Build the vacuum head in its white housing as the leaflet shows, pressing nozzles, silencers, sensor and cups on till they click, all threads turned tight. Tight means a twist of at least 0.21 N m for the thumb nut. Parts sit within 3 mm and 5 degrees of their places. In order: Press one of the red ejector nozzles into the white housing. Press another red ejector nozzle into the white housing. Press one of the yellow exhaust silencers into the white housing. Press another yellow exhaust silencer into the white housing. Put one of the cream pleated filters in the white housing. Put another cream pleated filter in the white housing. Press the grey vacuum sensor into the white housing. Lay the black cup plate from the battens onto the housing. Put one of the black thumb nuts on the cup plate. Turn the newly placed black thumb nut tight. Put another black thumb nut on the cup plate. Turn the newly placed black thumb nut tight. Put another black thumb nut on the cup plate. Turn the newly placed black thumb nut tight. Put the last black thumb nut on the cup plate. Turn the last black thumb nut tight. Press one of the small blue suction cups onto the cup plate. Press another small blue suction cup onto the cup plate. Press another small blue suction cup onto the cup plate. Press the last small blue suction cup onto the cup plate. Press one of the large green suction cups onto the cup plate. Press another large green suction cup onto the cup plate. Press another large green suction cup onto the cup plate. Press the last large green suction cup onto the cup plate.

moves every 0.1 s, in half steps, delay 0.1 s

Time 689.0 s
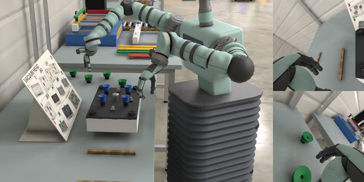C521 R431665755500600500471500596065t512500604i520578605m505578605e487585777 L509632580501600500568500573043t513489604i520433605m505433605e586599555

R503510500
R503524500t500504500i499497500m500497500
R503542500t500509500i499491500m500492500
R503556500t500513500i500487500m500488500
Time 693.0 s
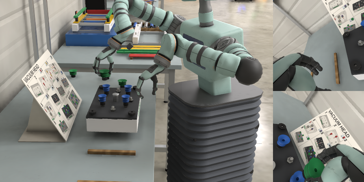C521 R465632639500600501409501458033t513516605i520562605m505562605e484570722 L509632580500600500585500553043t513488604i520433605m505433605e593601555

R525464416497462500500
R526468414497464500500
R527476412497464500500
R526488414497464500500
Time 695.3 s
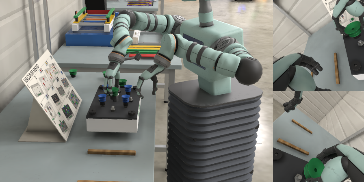C521 R475640604501600500453500412033t513516605i520562605m505562605e487587699 L509632580500600500585500553043t513489604i520433605m505433605e593601555

R499520504
R499528504
R502524504
R502514504
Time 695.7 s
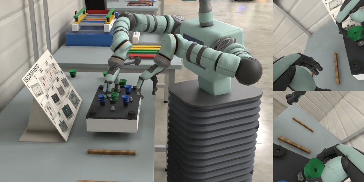C521 R475646604501600500453500412033t513516605i520562605m505562605e487590699 L509632580500600500585500553043t513489604i520433605m505433605e593601555

R502510504
R502508504
R502508504
R502506501
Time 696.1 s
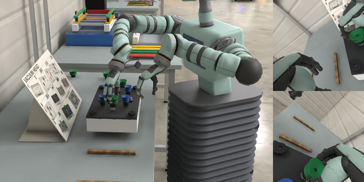C521 R475648604500600500453500412034t513516605i520562605m505562605e486591699 L509632580500600500585500553043t513489604i520433605m505433605e593601555

R502504501
hold
hold
hold
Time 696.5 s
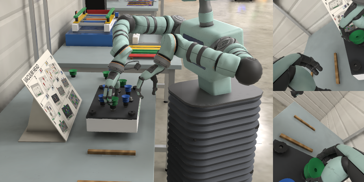C521 R475649604501600500453500412035t513515605i521563605m505563605e486592698 L509632580500600500585500553043t513489604i520433605m505433605e593601555

hold
R502496504t500508499i499496500m500498500
Rt501520495i499490498m500492498
Rt502532489i498484496m500486495
Rt504537485i497480494m500482493
R502498504t504536486
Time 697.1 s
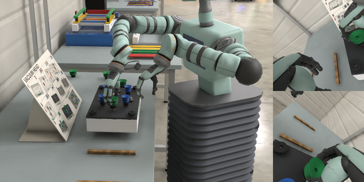C521 R475649604501600500453500412032t512518604i521563605m505563605e486592699 L509632580500600500585500553043t513489604i520433605m505433605e593601555

R500502503
R500508503
R502512504
R502514504
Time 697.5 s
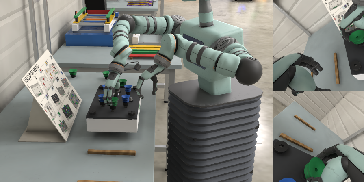C521 R475650604500600500453500412032t512518604i520563605m506562605e486593698 L509632580500600500585500553043t513489604i520433605m505433605e593601555

R500518503 L499498504
R500520503
L497498500
R500518503503500500500
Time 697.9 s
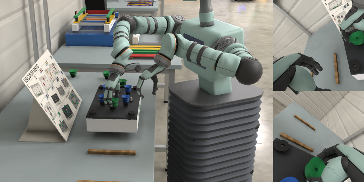C521 R475651604500600499453499412032t512518604i520562605m506562604e486593698 L509632581500600500585500553043t513489604i520433605m505433605e592601555

hold
hold
R500512503
R500506503
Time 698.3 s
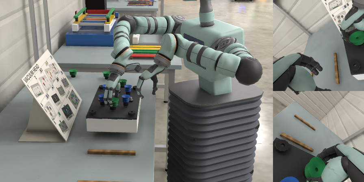C521 R475651604500600499453499412032t512517604i520562605m506562604e486593698 L509632580500600500585500553043t513489604i520433605m505433605e592601555

R500498503
R502492504
R502490504
hold
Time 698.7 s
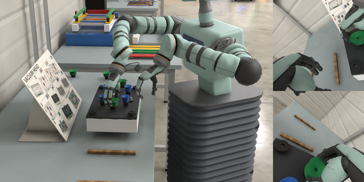C521 R475651604500600500453500412032t513517604i520562605m506562604e486592699 L509633580500600500585500553043t513489604i520433605m505433605e592601555

hold
Rt501519495i499490498m499491498
Rt500499500i500499500m500499500
Ri500501500m500501500
Rt500499500i500501500m501501500
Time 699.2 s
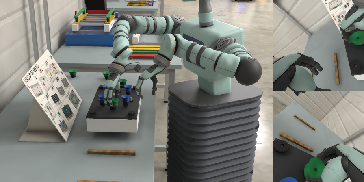C521 R475650604500600500453500412037t513514605i521564605m505563605e486592699 L509632580500600500585500553043t513489604i520433605m505433605e592601555

Rt500500499i499502500m500502500
Rt500499500i499503500m500503500
Rt500491500i499509500m500509500
Rt500487500i500514500m500512500
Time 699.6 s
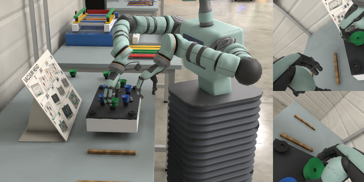C521 R475650604500600500453500412044t513511605i520568605m506568605e486592698 L509632580500600500585500553043t513489604i520433605m505433605e592601555

Rt500490500i500509500m500508500
Rt500496500i500502500m500503500
hold
Rt500501500
Rt500501500
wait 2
R500486503
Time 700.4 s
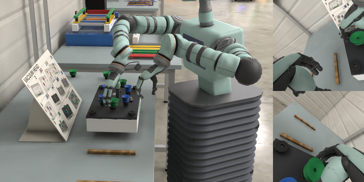C521 R475650604500600500453500412060t512503605i520576606m506575605e486592698 L509632580500600500585500553043t513488604i520433605m505433605e592601555

R500470503
R500450510500506500500
R497436518500512500500t500497500i500503500m500503500
R491438531500516500500e496468525
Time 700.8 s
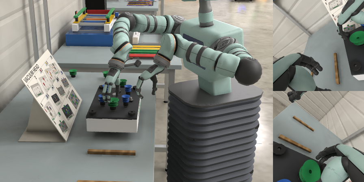C521 R475643605500600500450500413060t512503605i520576606m506575605e487586700 L509632580500600500585500553043t513489604i520433605m505433605e592601555

R485448549500520500500i500502500
R475464572500526500500
R466478590500530500500
R463492598500532500500
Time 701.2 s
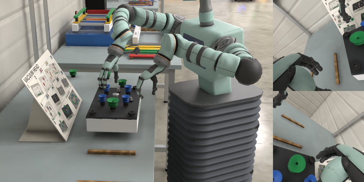C521 R470633617500600500436500423065t512500605i520578606m506578605e483578712 L509632580500600500585500553043t513489604i520433605m505433605e592601555

R464502599501532498500
R464510599501532498500
R464516599503532500500
R464518599503532500500
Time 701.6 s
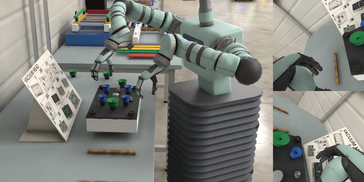C521 R462634638500600499420499441065t512500605i520578606m506578605e480575728 L509632580500600500585500553043t513489604i520433605m505433605e593601555

R464520599503532500500
R464520599503532500500
R464518599500532500500
R466520600500532500500
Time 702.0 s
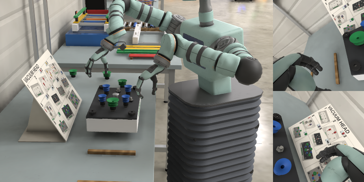C521 R454639659500600500408500462065t512500605i520578606m506578605e480575743 L509632580500600500585500553043t513489604i520433605m505433605e593601555

R465520602503532500500
R464518599503534500500
R464520596501534498500
R464520596501532498500
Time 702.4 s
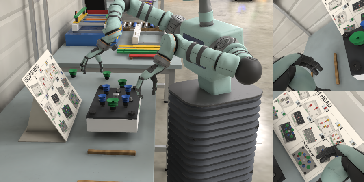C521 R445643681500600499401500486065t512500605i520578606m506578605e482576757 L509632580500600500585500553043t513489604i520433605m505433605e593601555

R466518597502532501500
R464518599502532501500
R466518597502530501500
R466518597502532501500
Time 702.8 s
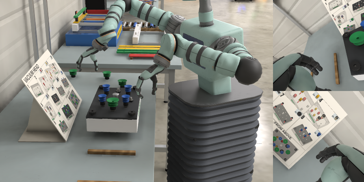C521 R437648702500600500400500510065t512500605i520578606m506578605e485579768 L509632580500600500585500553043t513489604i520433605m505433605e593601555

R466518597500532500500
R464516596500532500500
R465518594502532501500
R465518594502532501500
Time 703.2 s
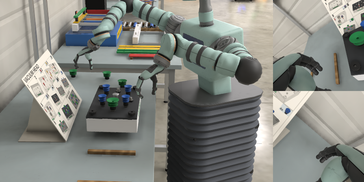C521 R429652723500600499406500534065t512500605i520578606m506578605e488582776 L509632580500600500585500553043t513489604i520433605m505433605e593601555

R466516597502532501500
R467516596500532500500
R465518594500532500500
R465518594502532501500
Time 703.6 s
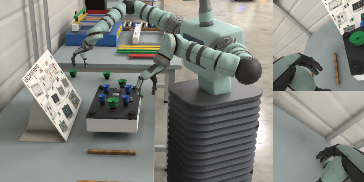C521 R421657744500600499417501556065t512500605i520578606m506578605e490585781 L509632580500600500585500553043t513489604i520433605m505433605e593601555

R467516596502532501500
R467516596502530501500
R466516593502530501500
R468516584502528501500
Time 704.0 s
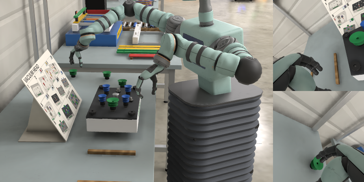C521 R412662765501600500433500574065t512500605i520578606m506578605e489589782 L509632580500600500585500553043t513489604i520433605m505433605e593601555

R473512575502526501500
R481508551502518501500
R490504530500510503500
R496498512
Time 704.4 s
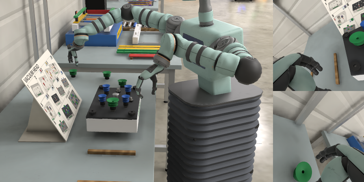C521 R407665779501600500446500584065t512500605i520578606m506578605e487593780 L509632581500600500585500553043t513489604i520433605m505433605e593601555

hold
R503496500
hold
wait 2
R502498497
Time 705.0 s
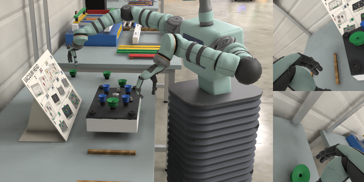C521 R406665781500600500447500585065t512500605i520578606m506578605e487593780 L509632581500600500585500553043t513488604i520433605m505433605e593601555

R504496495
hold
hold
hold
